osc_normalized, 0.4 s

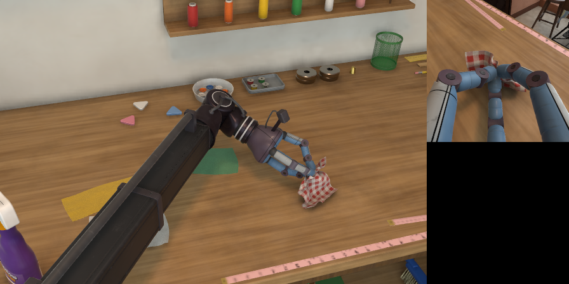R 917 -130 863, 7 -91 -40, -88 14 -46, 0, tips 0 -10 143, 8 2 145, -6 -2 144. Camera 84 -362 1580, 69 39 -60, 49 -87 0

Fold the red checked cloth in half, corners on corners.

[0.058, 0.151, -0.078, 0.083, 0.017, -0.001, 0.55, 0.000, 0.000, 0.000, 0.000, 0.000, 0.000, 0.000, 0.000, 0.000]
